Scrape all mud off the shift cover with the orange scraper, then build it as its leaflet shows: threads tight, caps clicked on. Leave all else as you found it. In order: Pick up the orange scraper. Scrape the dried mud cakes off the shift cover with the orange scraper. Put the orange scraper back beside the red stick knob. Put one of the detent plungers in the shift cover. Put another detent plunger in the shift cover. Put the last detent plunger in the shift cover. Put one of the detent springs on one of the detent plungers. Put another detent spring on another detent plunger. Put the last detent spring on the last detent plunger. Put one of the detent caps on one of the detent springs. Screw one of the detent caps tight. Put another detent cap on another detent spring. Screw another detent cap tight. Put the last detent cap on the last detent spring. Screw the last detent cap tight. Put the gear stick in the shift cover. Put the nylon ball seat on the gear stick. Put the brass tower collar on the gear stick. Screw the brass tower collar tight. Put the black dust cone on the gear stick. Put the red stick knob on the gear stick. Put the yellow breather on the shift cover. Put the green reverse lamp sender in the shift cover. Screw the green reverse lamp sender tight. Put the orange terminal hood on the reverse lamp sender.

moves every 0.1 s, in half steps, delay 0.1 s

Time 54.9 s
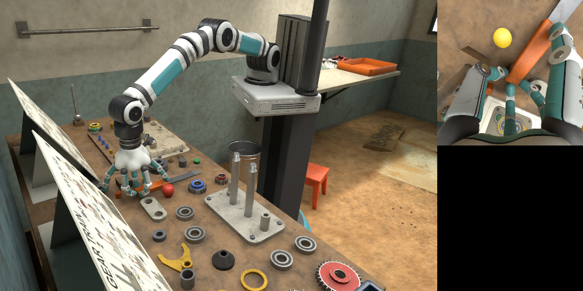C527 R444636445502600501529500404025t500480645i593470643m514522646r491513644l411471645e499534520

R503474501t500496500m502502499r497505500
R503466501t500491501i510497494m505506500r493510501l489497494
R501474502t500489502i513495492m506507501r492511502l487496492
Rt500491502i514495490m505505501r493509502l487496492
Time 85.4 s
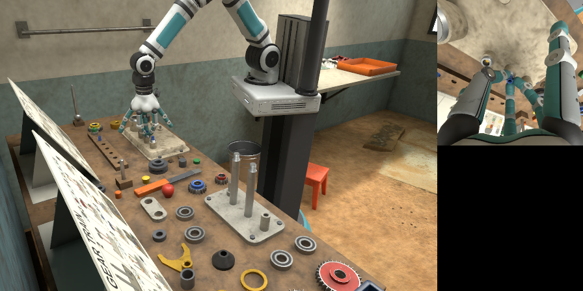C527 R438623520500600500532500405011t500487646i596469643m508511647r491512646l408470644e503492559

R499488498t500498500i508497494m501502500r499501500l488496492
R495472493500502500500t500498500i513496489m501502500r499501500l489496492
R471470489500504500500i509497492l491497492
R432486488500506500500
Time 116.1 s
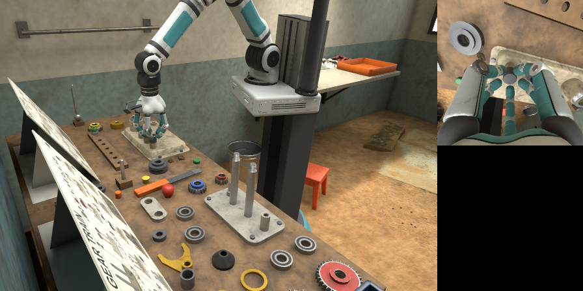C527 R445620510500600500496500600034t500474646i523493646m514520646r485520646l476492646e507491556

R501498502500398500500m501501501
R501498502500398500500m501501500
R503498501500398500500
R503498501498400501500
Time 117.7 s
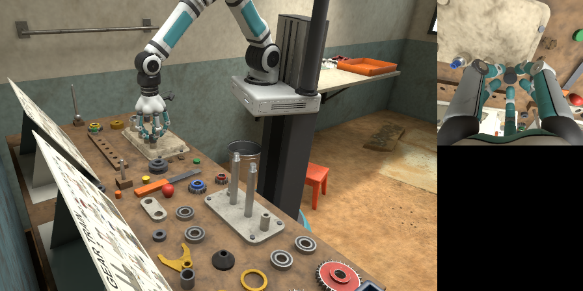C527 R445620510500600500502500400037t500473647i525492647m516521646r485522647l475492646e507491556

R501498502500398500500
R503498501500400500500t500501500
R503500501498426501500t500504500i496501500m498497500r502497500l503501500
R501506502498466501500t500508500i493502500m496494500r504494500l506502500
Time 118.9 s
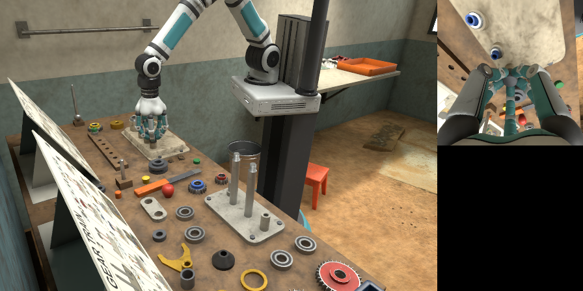C527 R445622510500600500563500423021t500482646i517493646m511515646r490516646l482494646e507492555

R501496502500600500500t500521487i473510480m481476479r517474479l528510480
R501496502500602500500t500524484i469512475m479473474r519471474l532511475
R501496502500602500500t500525482i467513473m478471472r520469471l534511473
R501496502500602500500l533511473
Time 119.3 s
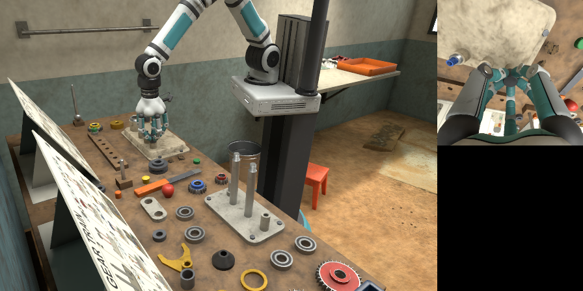C527 R445622510500600500502500400020t500483646i517493645m511515646r490515646l483494646e507492555

R501494502500602500500t500525482i467513472m478471471r520469471l534512472
R501494502500602500500t500526481i466514470m477469469r521468469l535512470
R501494502500602500500
R501494502500600500500t500527481i465514470m477469468r521467468
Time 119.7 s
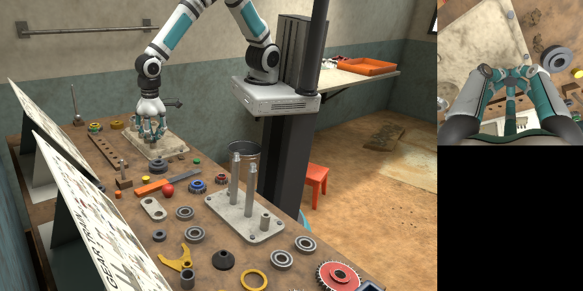C527 R445622510500600500424500435019t500483645i517494645m511515646r491515646l483494645e507492555

R501494502498600501500
R501494502498602501500
R501494502500602500500
R501494502500602500500
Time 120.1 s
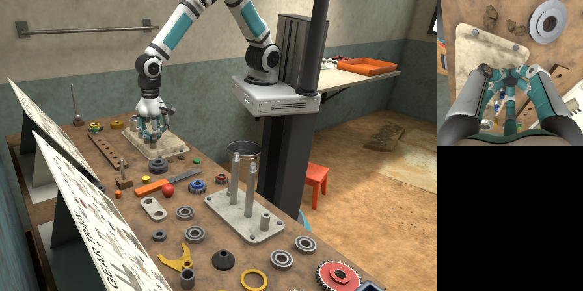C527 R445622510500600500400500497019t500483645i517494645m511515646r491515646l483494645e507492555

R501494502500602500500
R501494502500602500500
R501494502498602501500i466515470m477469469r520467468l535513470
R501494504498602501500
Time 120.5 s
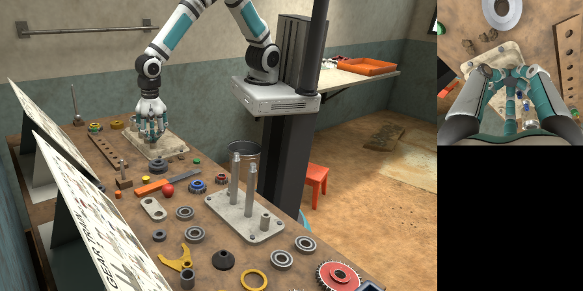C527 R445622509500600500434500575019t500483645i516494645m511515646r491515646l483495645e507492555

R499494504500600500500t500524483i469515473m478471472r518468471l533512473
R499494504500586500500t500521486i472515478m479475476r515471476l529509478
R499494504500568500500t500524484i470518474m475474473r515467473l533508475
R499494504500560500500t500527481i467519469m473471468r516464468l536507470
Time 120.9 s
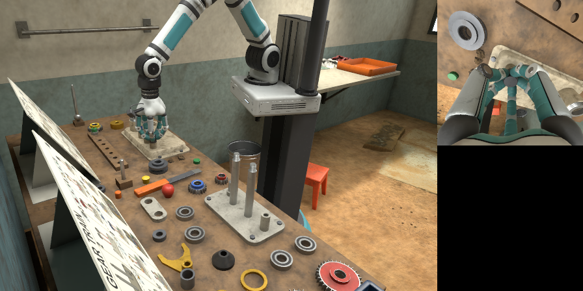C527 R445622509500600500496500600020t500483645i516491645m514512646r494517646l483498645e507492555

R501494504500556500500t500527480i467521469m471473468r514462467l537503470
R503494503500538500500i470522471m471475470r513462468l539500470
Rt500527481i472524472m470478471r510461469l539496470
Ri473525472m468479471r508460469l540494470
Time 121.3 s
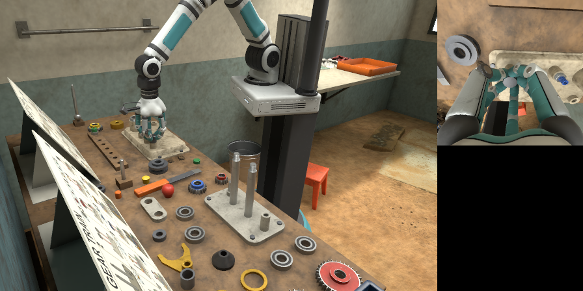C527 R445623509500600500529500596019t500483645i513489644m515508645r498518645l482502645e506492555

Ri473526472m468480471r507459469l540493470
R501492504500504500500i473527472m467480471r506459469l540492470
R501492504500538500500t501526481i474528472m467481471r505459469l540490470
R501492504500578500500
R501492504501568502500t501527481i475530472m464483471r504458469l540487470
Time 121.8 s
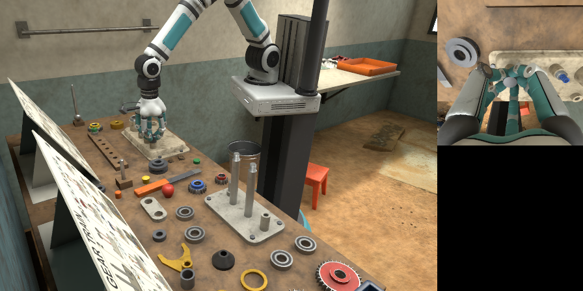C527 R445623509500600500538500592019t500483645i513489644m516508645r497518645l482502645e506492555

Rt501527481i477533473m463486472l541480470
R505492502500510500500t501526481i481535474m463489473r502457468l542474469
Rt501526482i482535475m462490474r500456469l542471470
Rt501522485i481529477m466488476r503459471l540477472
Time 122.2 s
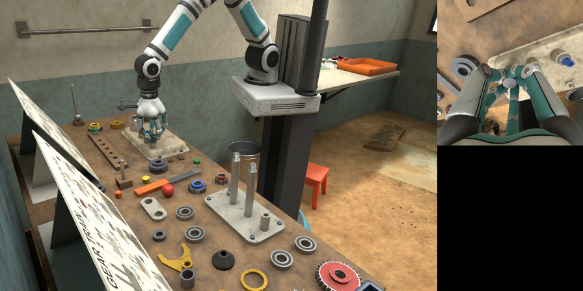C527 R444623510500600500563500578018t500484645i509487643m515505643r498519644l482507644e506492555

Rt500510494i491514492m485493491r503479489l521491490
R505490502500502500500t500499500i501500500m500501500r500500501l500500501
R505486502500494500500m500501500r499501500l499500500
R503482503500484500500m499502500
R503484503500486500500t500501499i500502499r498500499l499499499
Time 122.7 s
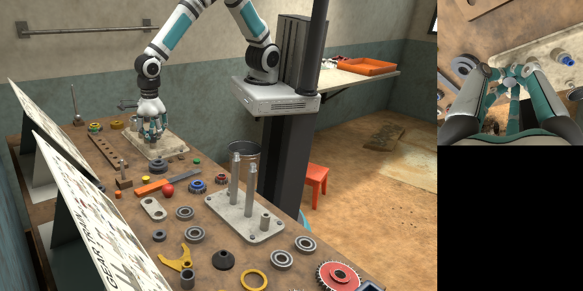C527 R445622510500600500562500579023t500481646i511485644m518505644r499520645l480507645e507492555

Rt500500499i501502499m499502499r498501499l498499499
Rt500495500i507501501m502508501r494504501l494495501
Rt500492500i509500502m501511502r491503502l495491502
Rt500492501i510503502m500512503r491501502l496489502
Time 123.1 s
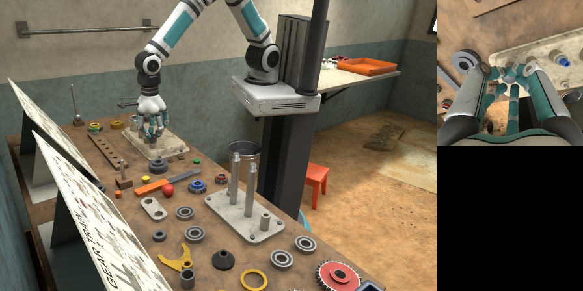C527 R445620510500600500557500582024t500479645i513486644m517508643r496521644l478506644e507491556

Rt500497501i508504502m498509502r493499501l498491502
R503492503498498501500t500498501i507504501m499507501r494500501l498494501
R508476510498490501500l498496501
R510468528500478500500
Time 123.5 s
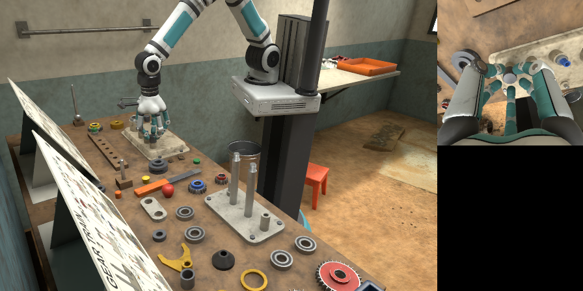C527 R445620510500600500556500583036t500473646i524490646m516520646r486522646l475494646e508491556

R507474557500462500500
R501486576500450500500
R495494582500446500500
R490500582500446500500
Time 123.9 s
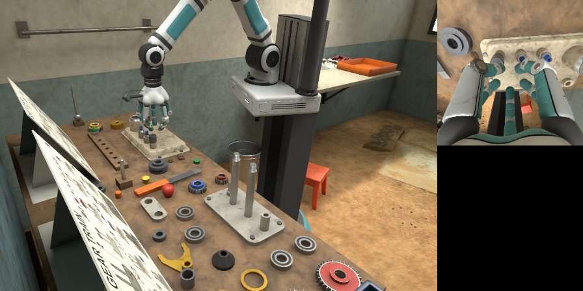C527 R446615518500600500537500593039t500472647i526491646m516522646r484522647l473492647e512486562

R487502583501446502500
R487504583503446501500
R486506581502446499500
R483508580500446500500
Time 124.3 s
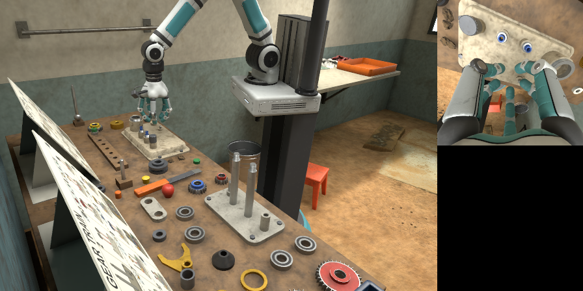C527 R443616539500600500491500600039t500472647i526491646m516522646r484522647l473492647e512484570

R481508579500444500500
R481510579500444500500
R481512579501446502500
R479512579501446502500
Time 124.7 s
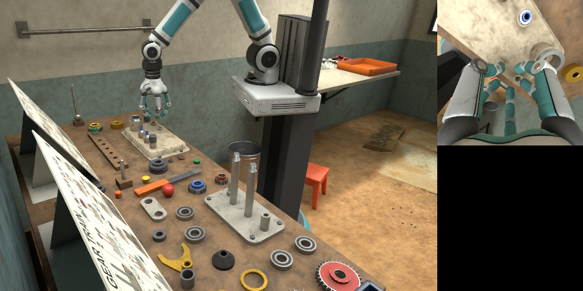C527 R439618556500600499451501587039t500472647i526491646m516522646r484522647l473492647e509484576

R478514577502446499500
R476516576502446499500
R473518575501446502500
R473520573501446502500
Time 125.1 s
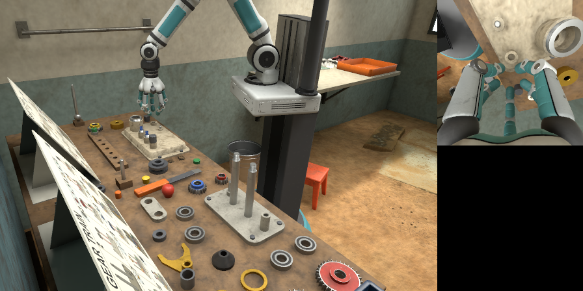C527 R434622573500600500420501560039t500472647i526491646m516522646r484522647l473492647e505486581

R470522572500444500500
R467524562500448500500
R465528544503456501500
R471524525503466501500
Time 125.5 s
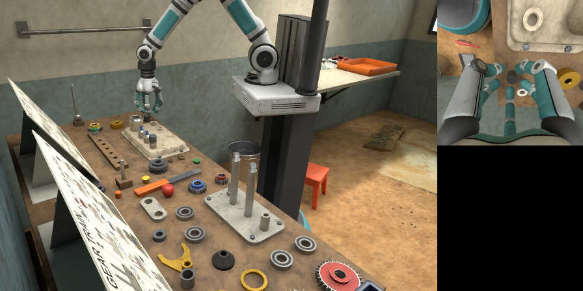C527 R428626587500600499404501528039t500472647i526491646m516522646r484522647l473492647e497491588

R486512509500482500500
hold
R503498501501500502500
hold
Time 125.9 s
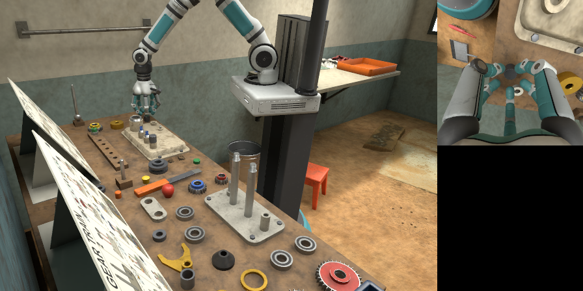C527 R423630591501600500400501507039t500472647i526491646m516522646r484522647l473492647e493494589

hold
R502508499
R501518497
R502522499
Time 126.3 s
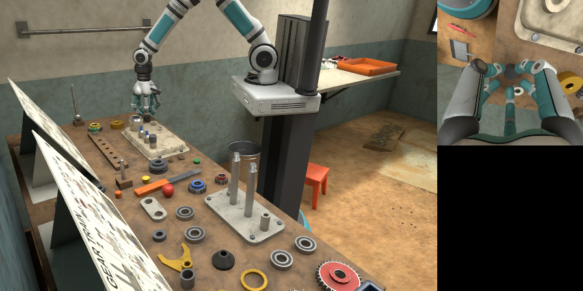C527 R423631591500600500400500507039t500472647i526491646m516522646r484522647l473492647e493495589

R502520499t500502500i499501500m499499500r501499500l502500500
R503512501t500506500i496502500m497497500r503496500l505501500
Rt500509500i493503500m495494500r505493500l508502500
Rt500508500i490503500m494492500l510503500
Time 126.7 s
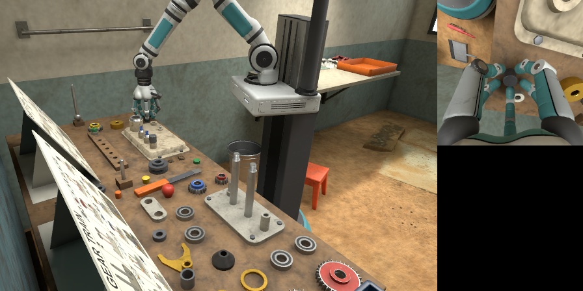C527 R423636591500600500400500507036t500474647i525492646m516521646r485521647l475492647e490497589

Ri496501500m497496500l505502500
Rt500504500i495501500m497496500r503496500l505502500
Rt500504498i495502497m497496497r504495497l505502497
Rt500510494i487504492m492489492r509488491l514504491
Rt500512493i485505491m491487491r510486490l516505490
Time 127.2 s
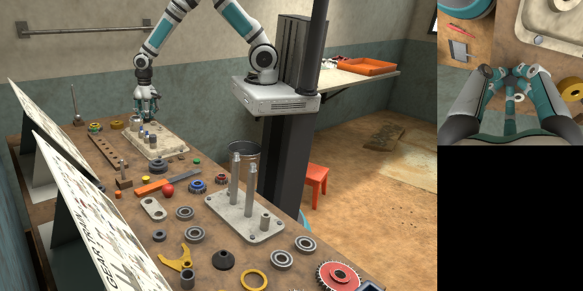C527 R423635591500600500400500507023t500481647i519494647m512516647r488516648l482494648e491497589

R502494499500498500500
R509480497500484500500l514505492
R518466490500464500500m491488492
R526460472500440500500r509488492
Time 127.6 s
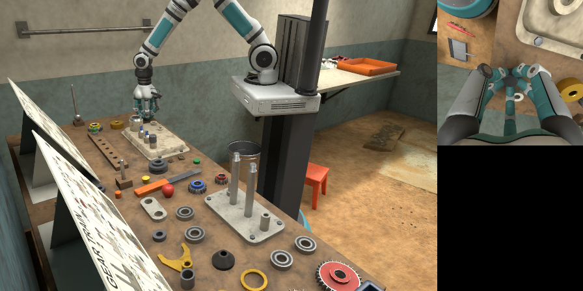C527 R423634591500600500400500502021t500482646i518494646m511515646r489515646l483495646e492495589

R528462454500422500500i484505491m490487491r510487491l515505492
R528466446500412500500t500513493i482505490m489485490r511485490l517505490
R526470442500410500500t500515492i480506488m487484488r512483488l519506489
R523472439500412500500t500515491i479506487m487483487r513482487l520506487
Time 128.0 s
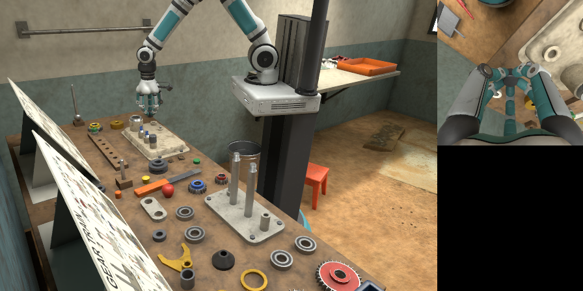C527 R429626582500600500414500449021t500482646i518494646m511515646r489515646l483495646e499490585

R523474437499412498500
R520476436499410498500r513483487
R520478436500410500500
R518480437498412501500
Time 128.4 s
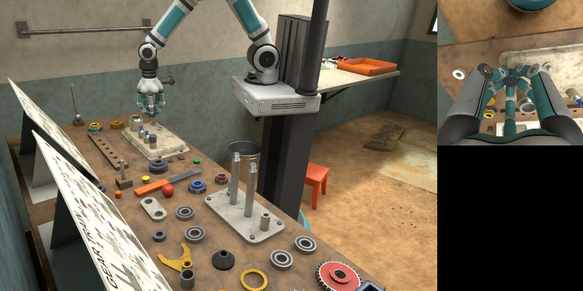C527 R434621567500600500466500406020t500482646i518494646m511515646r489515646l484495646e505486579

R518480437498412501500
R516480435500410500500
R515482433500410500500
R513484434499412498500
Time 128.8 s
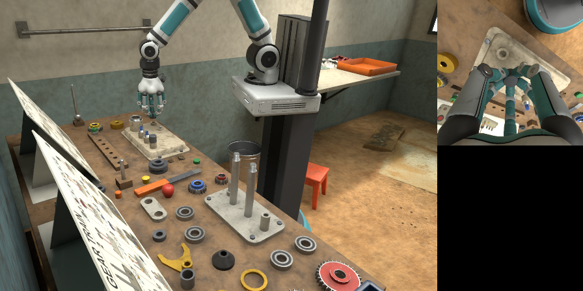C527 R437616553500600500533501406020t500482646i518494646m511515646r489515646l484495646e509485574

R511484435499412498500
R509486433498410501500l519506488
R509488433498410501500
R504492433500412500500
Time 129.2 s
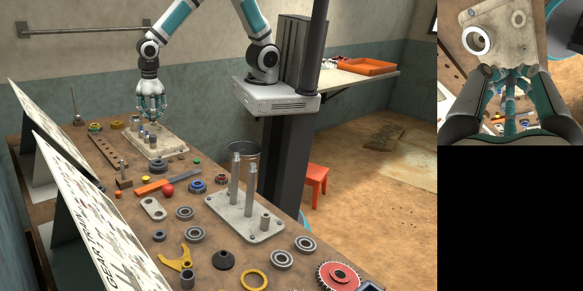C527 R439613537500600500586500448020t500482646i518494646m511515646r489515646l484495646e511485569

R499496435500414500500
R490506446497420499500
R484512461497434499500
R489508481498462501500
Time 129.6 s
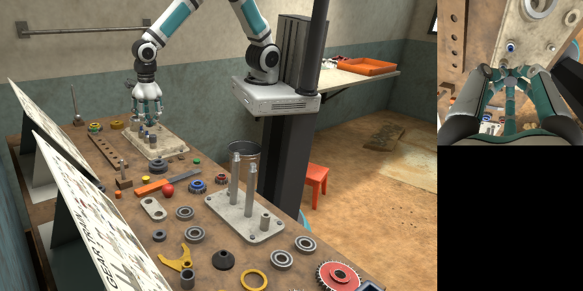C527 R439613524500600501600500504020t500482646i518494646m511515646r489515646l484495646e508488563

R496500495
Rt500513493i482505490m489486490r512486490l516505491
Rt500510495i485504492m491488492r510489492l512504493
hold
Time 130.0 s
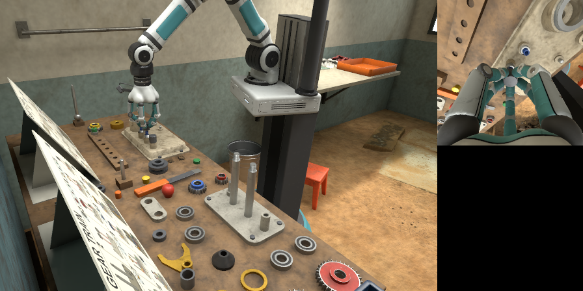C527 R437615520500600500596500528020t500482646i518494646m511515646r489515646l484495646e507489561

hold
R503506503r509488492
R503516503
R503520501
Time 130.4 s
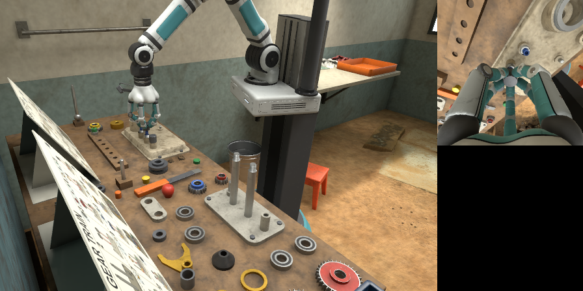C527 R437615520500600500596500528021t500482646i518494646m511515646r490515646l483494646e506490561

R503520501
R503518501
R501514502
R501506502
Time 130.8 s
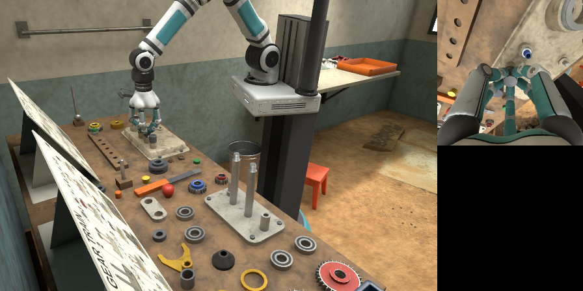C527 R438620520500600500596500528021t500482646i518494646m511515646r489515646l483494646e504491560

Rt500512493i484504490m489488491r510488491l514505492
Rt501513492i482505489m488486490r511486490l516505491
R501500502t501515491i480506487m487484488r512484488l518506489
R501500502500506500500i479506487r513483487l519506488
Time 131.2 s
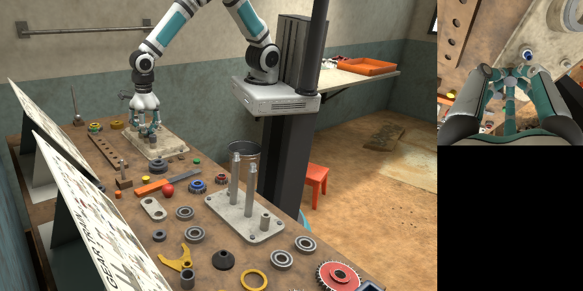C527 R437621520500600500596500528021t500482646i518494646m511515646r490515646l483494646e504492559

R501500504500544500500r513483488l519506489
R501500504500584500500
R501498504500600500500
R501498504500604500500
